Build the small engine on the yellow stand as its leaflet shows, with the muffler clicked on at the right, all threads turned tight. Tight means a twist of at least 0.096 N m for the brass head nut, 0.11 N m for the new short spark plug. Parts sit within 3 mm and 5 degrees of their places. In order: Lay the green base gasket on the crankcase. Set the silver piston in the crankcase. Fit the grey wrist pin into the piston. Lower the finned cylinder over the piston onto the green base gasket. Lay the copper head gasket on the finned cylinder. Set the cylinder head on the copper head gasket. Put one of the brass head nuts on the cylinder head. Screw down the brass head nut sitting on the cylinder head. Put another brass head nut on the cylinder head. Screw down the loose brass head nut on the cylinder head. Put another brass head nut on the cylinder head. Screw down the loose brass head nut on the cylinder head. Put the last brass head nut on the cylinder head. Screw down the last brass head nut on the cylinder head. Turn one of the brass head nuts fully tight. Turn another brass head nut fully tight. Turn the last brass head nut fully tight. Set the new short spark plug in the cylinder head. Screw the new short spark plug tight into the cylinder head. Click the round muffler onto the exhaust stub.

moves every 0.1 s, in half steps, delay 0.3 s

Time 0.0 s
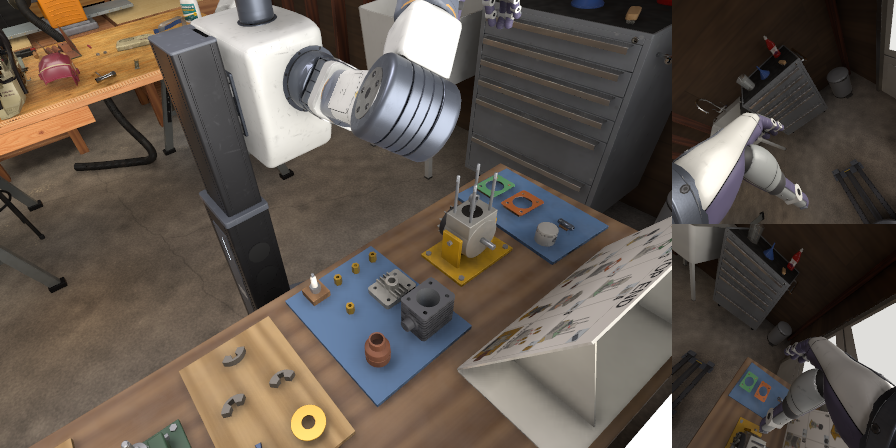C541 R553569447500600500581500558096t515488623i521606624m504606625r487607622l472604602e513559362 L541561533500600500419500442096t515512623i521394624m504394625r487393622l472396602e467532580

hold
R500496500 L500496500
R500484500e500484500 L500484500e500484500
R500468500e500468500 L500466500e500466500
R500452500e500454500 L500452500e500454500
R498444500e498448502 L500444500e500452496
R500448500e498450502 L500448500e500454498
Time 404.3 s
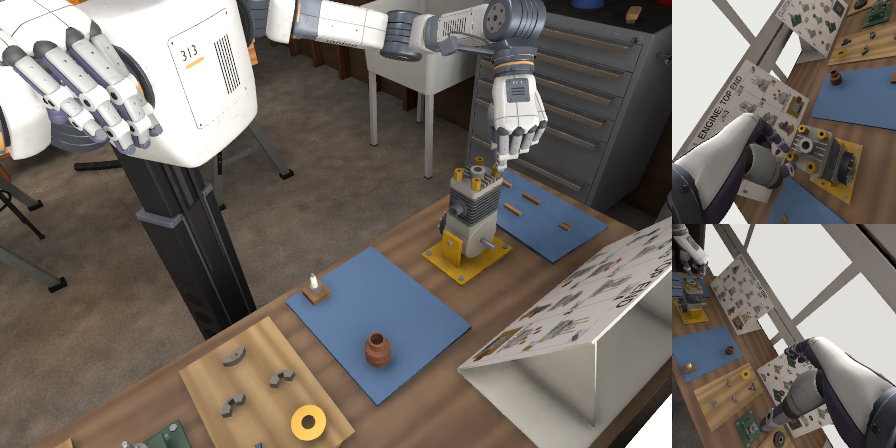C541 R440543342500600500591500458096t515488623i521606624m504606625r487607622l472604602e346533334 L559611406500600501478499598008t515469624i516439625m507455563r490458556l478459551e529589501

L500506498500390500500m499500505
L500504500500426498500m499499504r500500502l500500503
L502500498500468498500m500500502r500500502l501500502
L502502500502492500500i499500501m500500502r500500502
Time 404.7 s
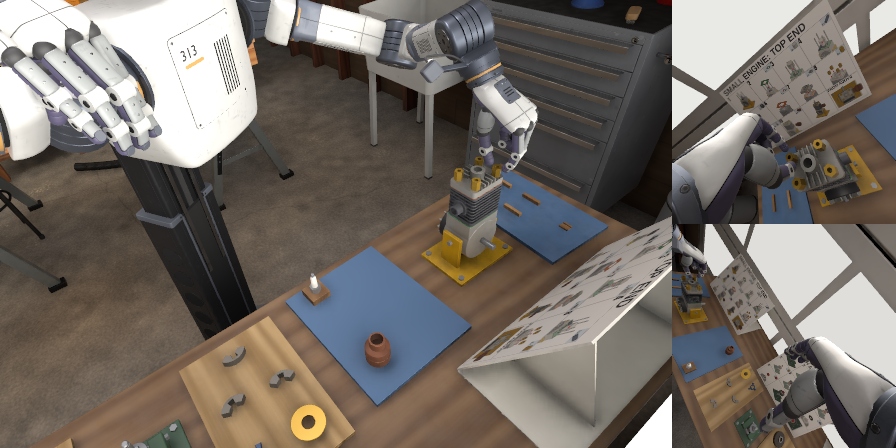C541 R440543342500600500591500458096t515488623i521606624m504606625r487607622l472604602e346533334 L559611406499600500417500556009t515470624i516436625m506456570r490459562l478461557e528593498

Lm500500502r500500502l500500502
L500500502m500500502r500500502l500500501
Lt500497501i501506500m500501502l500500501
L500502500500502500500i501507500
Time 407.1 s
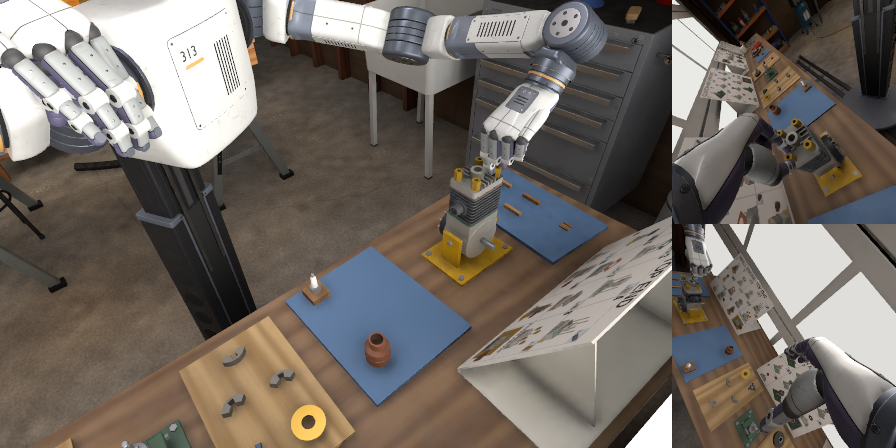C541 R440543341500600500591500458096t515488623i521606624m504606625r487607622l472604602e346533334 L558612405500600500586500551002t515466624i517442626m506455563r490458556l478459551e530578474

L502498502500484500500t501495499i500506498r500499500
L504494502500448498500t500501500i501500500r500501500
L502492502500408498500t500503500i501498500r500501500e507542596
L502492502500386500500t500505500i500496500e501542612
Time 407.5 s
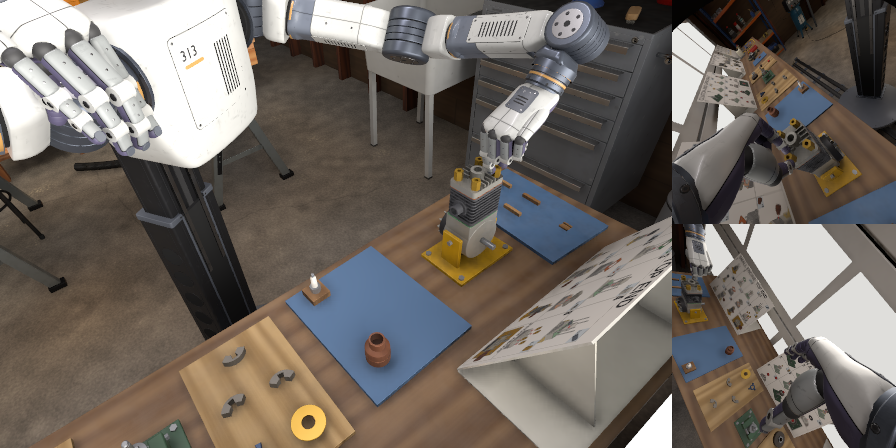C541 R440543341500600500591500458096t515488623i521606624m504606625r487607622l472604602e346533334 L558612406500600500583500556003t515466624i516442626m506455563r490457556l478459551e530579474

L500494502498384500500t501503500
L500496500498386500500
L498498498498386500500t500499500
L498500498498388500500i500498499m500499503r500501504l501502502
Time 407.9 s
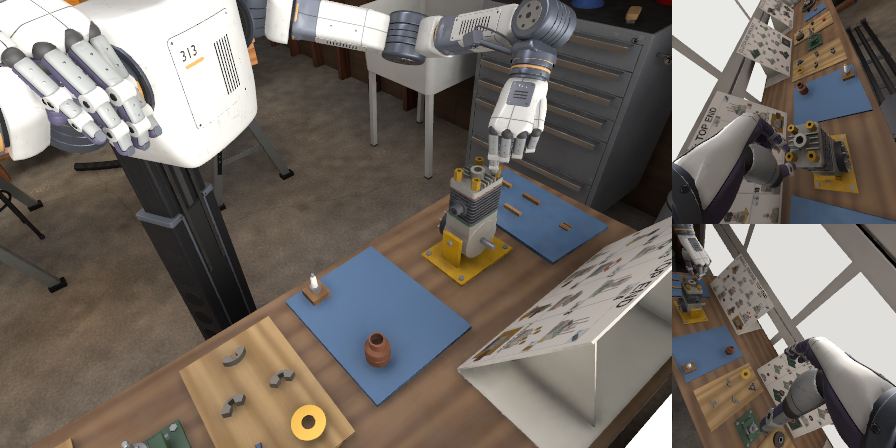C541 R440543342500600500591500458096t515488623i521606624m504606625r487607622l472604602e346533334 L559611406500600501530499595009t515470624i517437626m506455563r490458556l478459551e530587494

L498502498500388500500i499499499m500500505l500502505
L500504498500388500500t500501500m500503506r500501507l500501504
L502506498500388498500t500501500m500501506l500500503
L502506498500420498500m500499504r500500504
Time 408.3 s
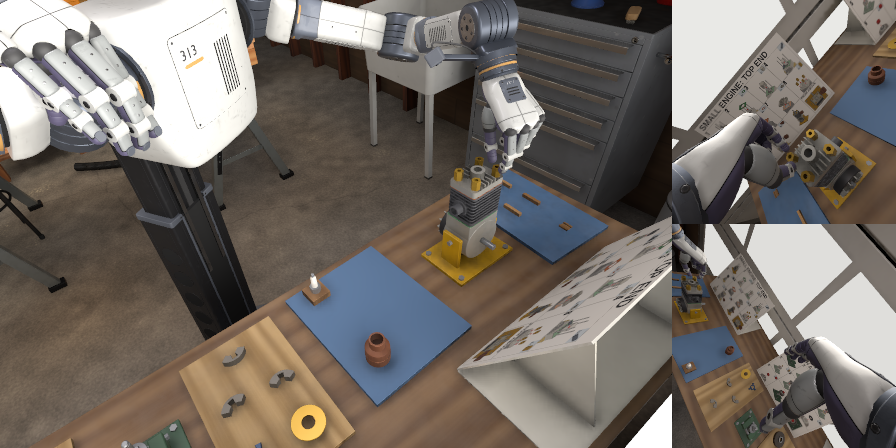C541 R440543342500600500591500458096t515488623i521606624m504606625r487607622l472604602e346533334 L559611406500600501444499583009t515470624i516436625m506455567r490460560l478461554e529589503

L500502498500462500500m500499504r500500502l500500502
Lr500500502
Ll500500502
Lm500500501
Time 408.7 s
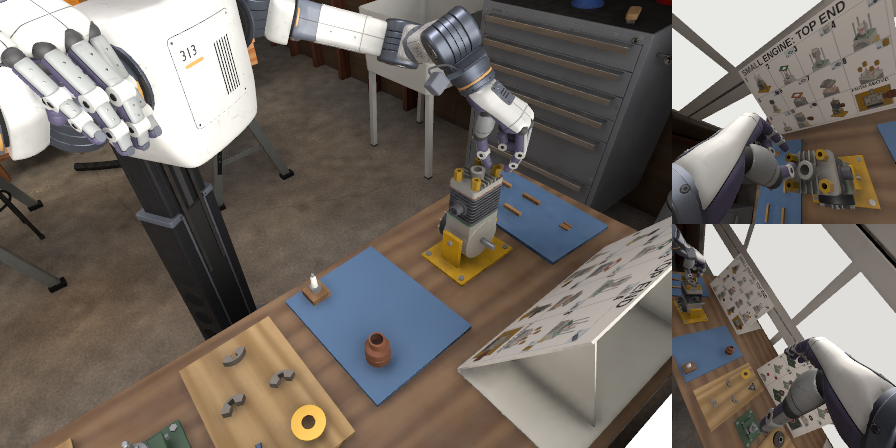C541 R440543341500600500591500458096t515488623i521606624m504606625r487607622l472604602e346533334 L559612405500600500413500550009t515470624i516436625m506456572r490460565l478461557e529591497

Ll501500501
L500502498t500496500i500504500l501500501
L500504500500502500500
L500506500500504500500t500496500i500504500
